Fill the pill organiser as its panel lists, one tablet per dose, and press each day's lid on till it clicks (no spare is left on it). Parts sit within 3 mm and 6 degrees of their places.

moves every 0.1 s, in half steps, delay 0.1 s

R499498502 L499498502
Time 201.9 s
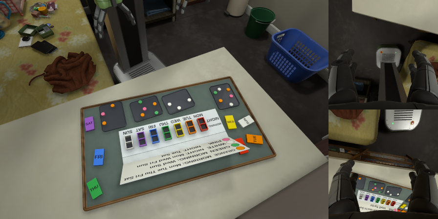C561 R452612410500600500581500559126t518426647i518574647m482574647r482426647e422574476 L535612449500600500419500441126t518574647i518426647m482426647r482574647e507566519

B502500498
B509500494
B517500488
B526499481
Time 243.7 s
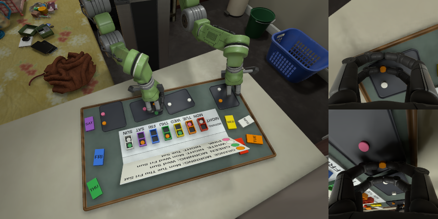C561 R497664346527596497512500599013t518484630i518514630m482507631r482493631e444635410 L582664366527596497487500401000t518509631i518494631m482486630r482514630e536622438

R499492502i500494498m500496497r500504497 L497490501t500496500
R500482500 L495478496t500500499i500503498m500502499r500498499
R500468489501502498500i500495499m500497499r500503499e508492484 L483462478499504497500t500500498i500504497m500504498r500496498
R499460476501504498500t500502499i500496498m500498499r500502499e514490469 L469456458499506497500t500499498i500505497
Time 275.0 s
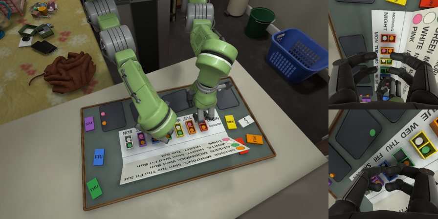C561 R492655312491596526589519459000t500500647i518511608m482511609r482489609e464597366 L532636324500600501527501404025t518521630i518480631m482480631r482520630e533595397

R498508499
R498506499
hold
R502502501
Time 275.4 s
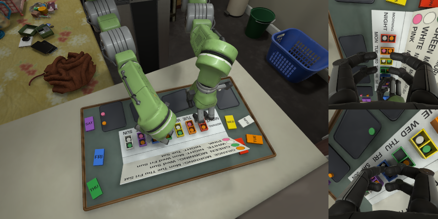C561 R492656312491596526589519459000t500500647i518511608m482511609r482489609e464598365 L532636324500600501527501404025t518521630i518480631m482480631r482520630e533595397

R505502498
R506502496
R507502494
R507500494t500499500
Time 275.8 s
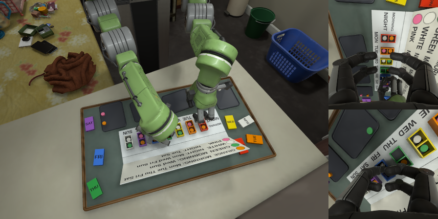C561 R494656310491596527589519459000t500500647i518511608m482511609r482489609e465597364 L532636323500600501527501404025t518521630i518480631m482480631r482520630e533596397

R506498496
hold
R501498498t500503498
R498492499t500504498
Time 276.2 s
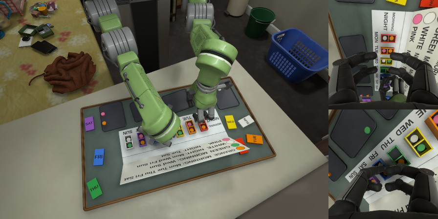C561 R494656310491596527589520459000t501497648i518511608m482511609r482489609e466597363 L532636324500600501527501404025t518521630i518480631m482480631r482520630e533596397

R497486501t499505497
R492486510t500502499
R487488517t500500501
R487492517t500499501
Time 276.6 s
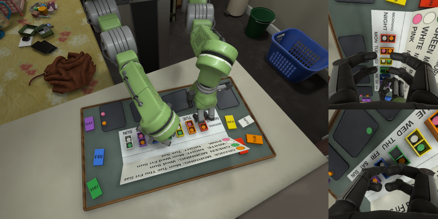C561 R493654311491596526589519459000t500501646i518511608m482511609r482489609e465596364 L532636323500600501527501404025t518521630i518480631m482480631r482520630e533595397

R489498513
hold
hold
R499498502
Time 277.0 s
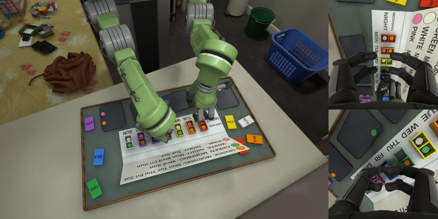C561 R492654312491596526589519459000t500500647i518511608m482511609r482489609e464596366 L532636324500600501527501404025t518521630i518480631m482480631r482520630e533595397

hold
hold
R502506501
R503514497
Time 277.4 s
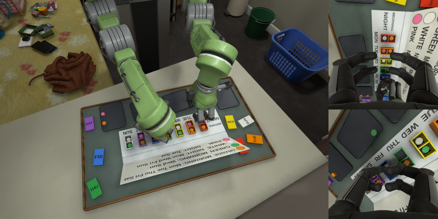C561 R492654312491596526589519459000t500500647i518511608m482511609r482489609e464597366 L532636324500600501527501404025t518521630i518480631m482480631r482520630e533595397

R506512496
R506508496
R503508497
R499508502
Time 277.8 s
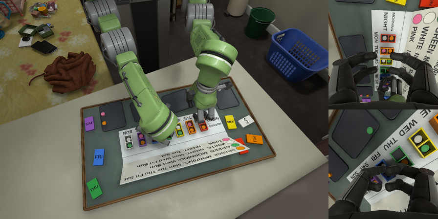C561 R493657311491596527589520459000t500500647i518511608m482511609r482489609e465598364 L532636323500600501527501404025t518521630i518480631m482480631r482520630e533595397

R499504504
hold
R499502502
hold
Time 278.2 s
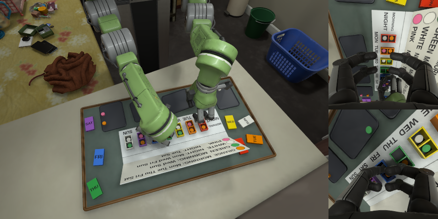C561 R493658311491596526589519459000t500500647i518511608m482511609r482489609e465599364 L532636324500600501527501404025t518521630i518480631m482480631r482520630e533596397

hold
R494500504
R492498505
R491498507
R491498507
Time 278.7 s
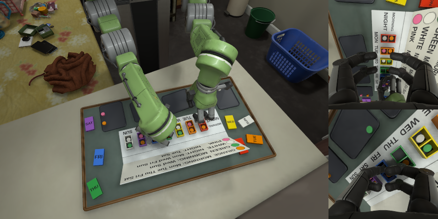C561 R492658311491596526589519459000t500500647i518511608m482511609r482489609e464599365 L532636323500600501527501404025t518521630i518480631m482480631r482520630e533595397

hold
hold
R499494502e501486496 Le501502496
R499488502
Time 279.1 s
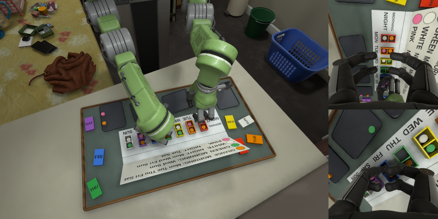C561 R491658312491596526589519459000t500500647i518511608m482511609r482489609e464598366 L532636324500600501527501404025t518521630i518480631m482480631r482520630e533596397

R499484502
R499482504
R499474502498498499500
R496468499494496498500
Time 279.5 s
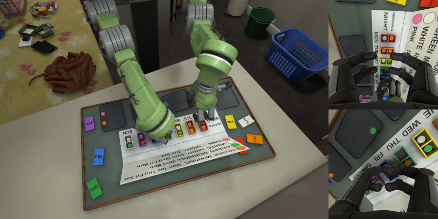C561 R491654312491596526589519459000t500500647i518511608m482511609r482489609e464595366 L532636324500600501527501404025t518521630i518480631m482480631r482520630e533596397

R489458489484482496500
R479452477474466496500
R472452468467454498500
R469456464462448498500
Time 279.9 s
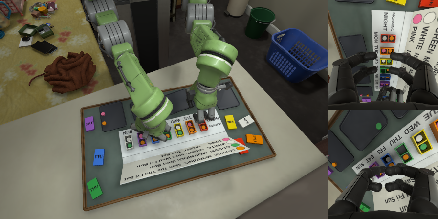C561 R488646307491599510596512474000t500500647i518511608m482511609r482489609e461595372 L532636323500600501527501404025t518521630i518480631m482480631r482520630e533596397

R469462464463448496500
R470470467466452493500
R475476471473458492500
R480482479480468490500
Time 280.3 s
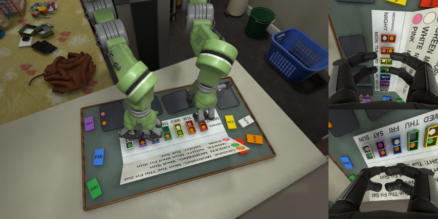C561 R482638299497598481599505509000t500500647i518511608m482511609r482489609e455602379 L532636324500600501527501404025t518521630i518480631m482480631r482520630e533596397

R486488486486480491500
R493494495495488492500
R498498499498494495500
hold
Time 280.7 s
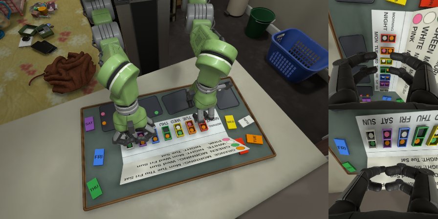C561 R479636296506596473597500523000t500500647i518511608m482511609r482489609e452604381 L532636324500600501527501404025t518521630i518480631m482480631r482520630e533596397

hold
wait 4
R501500503
hold
hold
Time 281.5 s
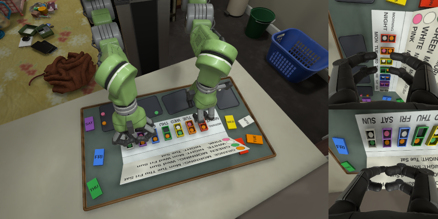C561 R479636295507596473597500523000t500500647i518511608m482511609r482489609e452604381 L532636324500600501527501404025t518521630i518480631m482480631r482520630e533596397

hold
R502500505502504505500
R505504508504508512500
R519512518513514518500
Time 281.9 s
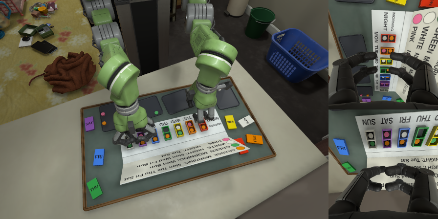C561 R480637296502597474598504520000t500500647i518511608m482511609r482489609e453603380 L532636324500600501527501404025t518521630i518480631m482480631r482520630e533596397

R529522530523522519500
R539532538533528521500
R545540545540530519500
R541542544538528517500
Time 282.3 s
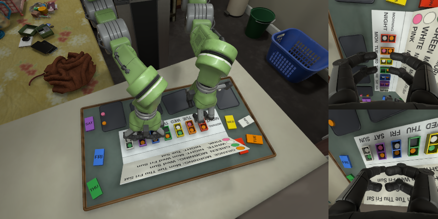C561 R487644304484599499599516504000t500500647i518511608m482511609r482489609e462596373 L532636324500600501527501404025t518521630i518480631m482480631r482520630e533596397

R534542539535524514500
R523540528525516512500
R514538518515510510500
R506530511507504509500
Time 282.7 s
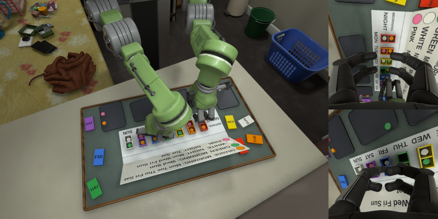C561 R493653311475595521596526495000t500500647i518511608m482511609r482489609e470591365 L532636323500600501527501404025t518521630i518480631m482480631r482520630e533596397

R502518505502500505500
R499508504
hold
hold
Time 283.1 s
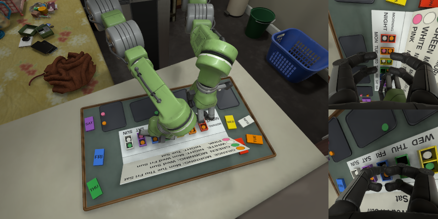C561 R493656311473594522596529495000t500500647i518511608m482511609r482489609e471592364 L532636324500600501527501404025t518521630i518480631m482480631r482520630e533596397

hold
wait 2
R499504502
R497510501
R497510501
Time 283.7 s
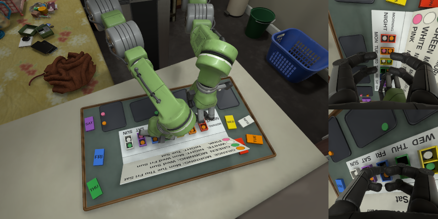C561 R493657311473594522596529495000t500500647i518511608m482511609r482489609e471593364 L532636324500600501527501404025t518521630i518480631m482480631r482520630e533596397

R499506502
R499502504
R499500504
hold
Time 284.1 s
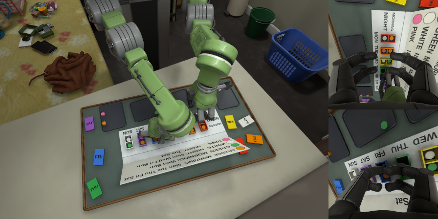C561 R493658311473594522596529495000t500500647i518511608m482511609r482489609e471594364 L532636324500600501527501404025t518521630i518480631m482480631r482520630e533596397

hold
R497502503
R493502506
R491502507
R491502507
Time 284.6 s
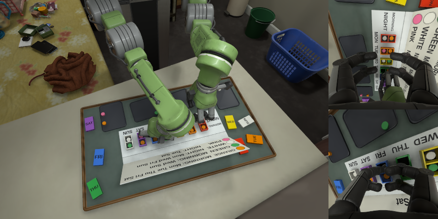C561 R492658312473594522596528495000t500501646i518511608m482511609r482489609e470594365 L532636324500600501527501404025t518521630i518480631m482480631r482520630e533596397

hold
hold
Rt501498502
hold
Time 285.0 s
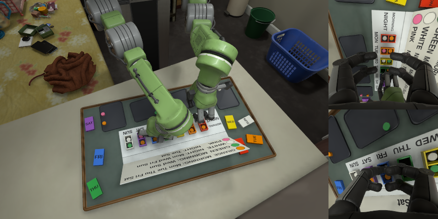C561 R492658312473594522596528495000t500501646i518511608m482511609r482489609e470594365 L532636324500600501527501404025t518521630i518480631m482480631r482520630e533596397

Rt501497502
hold
Rt500497501
hold
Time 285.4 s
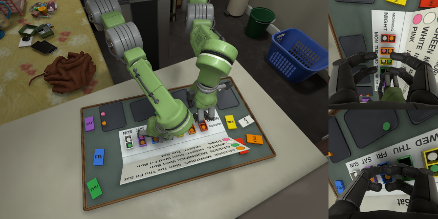C561 R492658312473594522596529495000t501499648i518511608m482511609r482489609e470594365 L532636324500600501527501404025t518521630i518480631m482480631r482520630e533596397

hold
hold
R499496502t500501500
R499490502
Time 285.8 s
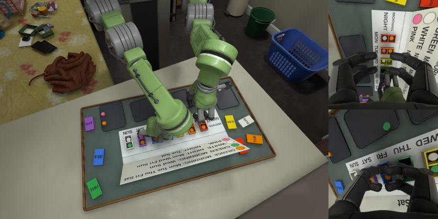C561 R492658312473594522596529495000t500498648i518511608m482511609r482489609e470594365 L532636324500600501527501404025t518521630i518480631m482480631r482520630e533596397

R499484502t500501499
R499480502t500501499
R497476503499500497500
R496470500496500494500
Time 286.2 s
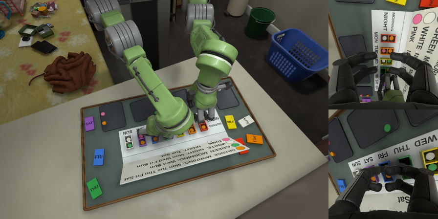C561 R492654312474594522596528495000t500500647i518511608m482511609r482489609e470592366 L532636323500600501527501404025t518521630i518480631m482480631r482520630e533596397

R488462491489494489500
R479450477478486485500
R468450466468478483500
R462452460462472483500
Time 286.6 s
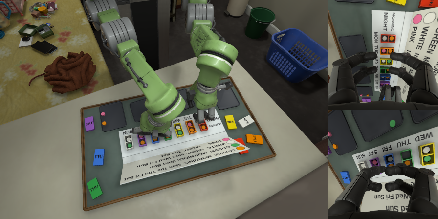C561 R488645307483598504599517501000t500500647i518511608m482511609r482489609e463594372 L532636323500600501527501404025t518521630i518480631m482480631r482520630e533596397

R462458460462470483500
R465466463466474483500
R473476470474478484500
R480484479480482484500
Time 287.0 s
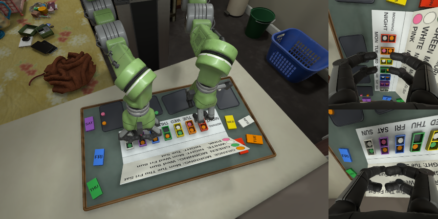C561 R481637298498597477598506518000t500500647i518511608m482511609r482489609e455603379 L532636324500600501527501404025t518521630i518480631m482480631r482520630e533596397

R487490489490488488500
R495494496497494490500
R500498500
R499500502
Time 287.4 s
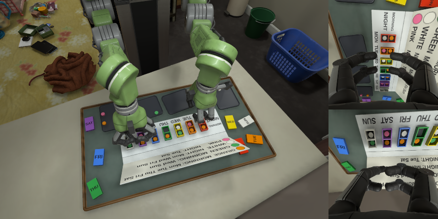C561 R480636295506596473597500523000t500500647i518511608m482511609r482489609e452605380 L532636323500600501527501404025t518521630i518480631m482480631r482520630e533596397

hold
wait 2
R502500505501506503500
R504502506503514503500
R509506510509528505500
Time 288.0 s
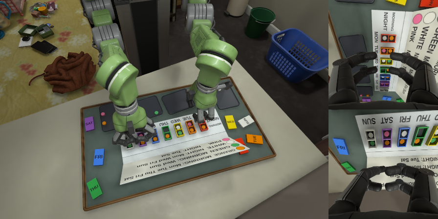C561 R480636296504596474598501520000t500500647i518511608m482511609r482489609e453605380 L532636324500600501527501404025t518521630i518480631m482480631r482520630e533596397

R512508513512542507500
R515510516518554505500
R516512519521562502500
R516514519522564500500
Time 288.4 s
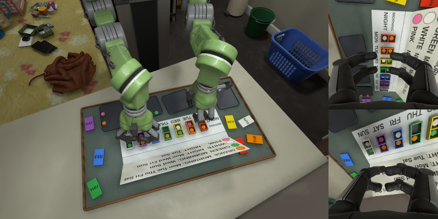C561 R482639299494599485599504486000t500500647i518511608m482511609r482489609e458601375 L532636324500600501527501404025t518521630i518480631m482480631r482520630e533596397

R516514519520564497500
R516514521520564493500
R514514520519564490500
R514516520518564487500
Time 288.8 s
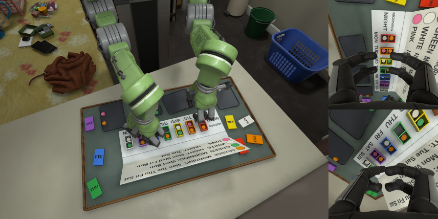C561 R486642303494600504581507442000t500500647i518511608m482511609r482489609e460598369 L532636323500600501527501404025t518521630i518480631m482480631r482520630e533596397

R511518521518564486500
R511520521516562485500
R511520521513562483500
R511522521511558483500
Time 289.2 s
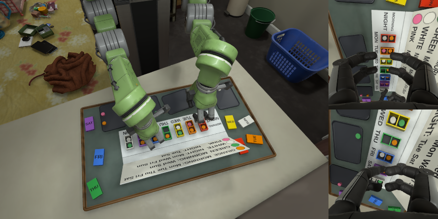C561 R489647307510598516546510412000t500500647i518511608m482511609r482489609e457605369 L532636323500600501527501404025t518521630i518480631m482480631r482520630e533596397

R509524521508550484500
R507526516507540488500
R506528513506528490500
R503524508505516493500
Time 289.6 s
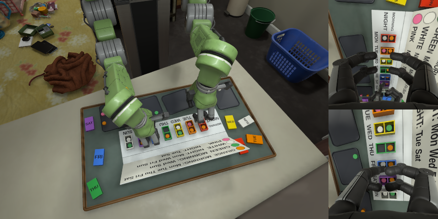C561 R492652311526595516514513402000t500500647i518511608m482511609r482489609e453616372 L532636324500600501527501404025t518521630i518480631m482480631r482520630e533596397

R500518504
R499508502
R499502502500500500500
hold
